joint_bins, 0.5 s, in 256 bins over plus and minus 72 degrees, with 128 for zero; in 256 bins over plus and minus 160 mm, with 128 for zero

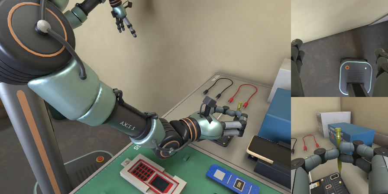R joints -39 38 84 46 44 86, 372 -509 89, 99 -14 -1, -14 -99 1, 0, tips 0 -9 129, 12 7 132, -12 7 132. L joints -4 2 129 1 -103 91, 439 242 161, 37 0 -93, 0 -100 0, 126, tips 0 75 145, 12 -74 147, -12 -74 147. Torso joints 794. Base. Camera -73 -733 398, 47 72 -51, 84 -54 0

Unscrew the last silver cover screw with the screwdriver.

148 91 140 195 151 38 0 128 128 128 128 128 128 128 128 128 128 128 128 128 128 128 255 128 128 128 128 128 128 128 128 128 128 128 128 128
